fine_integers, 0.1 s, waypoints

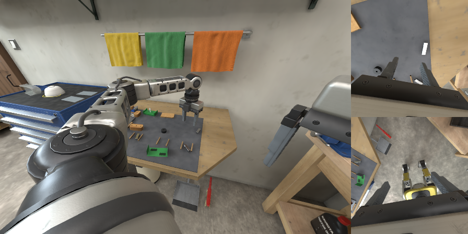R 278 29 281, 0 0 -100, 0 -100 0, 110. L 440 459 77, -1 0 -100, 28 -96 0, 58. Base. Head 56 32. Camera 90 74 429, 47 70 -54, 83 -56 0
27816,2868,28118,31406,-10,15,11000,44047,45885,7653,-31100,-4395,163,5813,0,0,0,9767,5657

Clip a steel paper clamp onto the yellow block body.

27796,2850,28167,31411,-6,3,11000,48298,42531,6053,-30732,-6425,26,5813,4,3,-3,9721,5680
